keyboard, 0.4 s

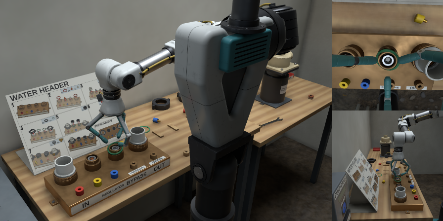R -175 699 1032, 0 100 0, 98 0 21, 46, tips 0 -29 167, 25 15 167, -26 15 168. Base. Camera 787, 1 47 88, 100 -1 0

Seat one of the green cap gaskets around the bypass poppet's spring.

> f13
